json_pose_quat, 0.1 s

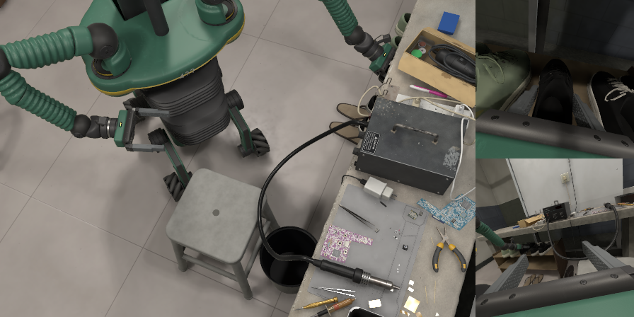R 342 -155 657, 54 84 -10, 84 -54 -3, 110. L 458 743 390, 74 45 -51, 52 -86 0, 67. Base. Camera 1194 -207 1949, -44 14 -89, 48 87 -10
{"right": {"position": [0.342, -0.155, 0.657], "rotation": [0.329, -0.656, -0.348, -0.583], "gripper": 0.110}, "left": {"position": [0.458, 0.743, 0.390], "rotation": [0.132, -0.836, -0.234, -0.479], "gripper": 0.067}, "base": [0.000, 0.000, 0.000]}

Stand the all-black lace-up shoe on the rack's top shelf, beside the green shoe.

{"right": {"position": [0.342, -0.156, 0.657], "rotation": [0.329, -0.656, -0.348, -0.584]}, "left": {"position": [0.478, 0.754, 0.384], "rotation": [0.135, -0.834, -0.233, -0.482], "gripper": 0.058}}
